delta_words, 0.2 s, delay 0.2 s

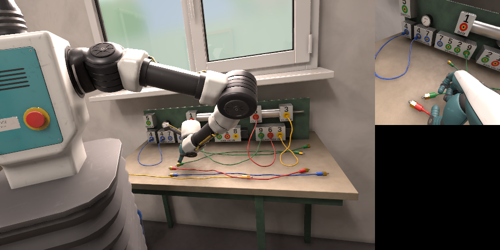R -91 435 897, -40 91 9, 23 0 97, 15, tips 17 26 107, 17 68 108, 7 44 74, -10 40 66, -22 39 60. Base. Camera 478, -4 29 96, 99 14 0

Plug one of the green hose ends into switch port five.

R right 2 down 3 away 5 tipaway 0 open 1t500500500i500501500m500500500l500500500 B500500500
